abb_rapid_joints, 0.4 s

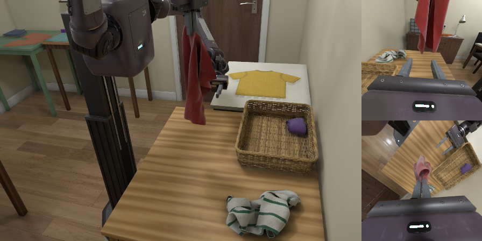R joints 160 24 -113 115 -69 60 37, 344 -62 541, 0 0 -100, 62 79 0, 2. L joints 61 68 -108 108 3 47 45, 369 84 232, 0 -99 -12, -100 0 0, 50. Torso joints 816. Base. Camera 621 -984 820, -29 79 -54, 95 30 -8
T_ROB_R: MoveAbsJ [159.9,23.7,-113.3,115.0,-69.5,60.2,37.3], vmax, fine, tool0;
T_ROB_R: g_MoveTo 2.3;
T_ROB_L: MoveAbsJ [60.6,68.2,-108.4,107.6,2.6,46.5,45.4], vmax, fine, tool0;
T_ROB_L: g_MoveTo 49.6;
Set_torso [816.0];
Set_base [0.0,0.0,0.0];

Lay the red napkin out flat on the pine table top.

T_ROB_R: MoveAbsJ [160.0,23.4,-113.4,114.7,-69.5,60.4,19.5], vmax, fine, tool0;
T_ROB_R: g_MoveTo 0.0;
T_ROB_L: MoveAbsJ [59.8,64.0,-107.0,105.6,3.3,44.3,46.7], vmax, fine, tool0;
